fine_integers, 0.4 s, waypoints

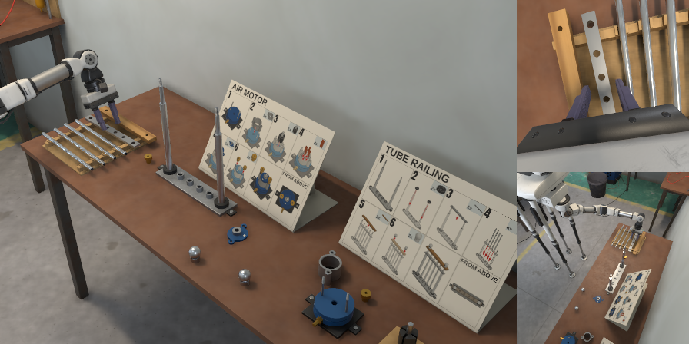R 815 225 51, 2 -36 -93, -100 -4 -1, 46. Base. Camera -95 -1387 1117, 58 57 -58, 70 -71 0
81505,22509,5127,20659,-19820,3956,4587,0,0,0

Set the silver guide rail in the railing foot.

81487,22536,2297,20694,-19795,3980,4587,5,10,-3
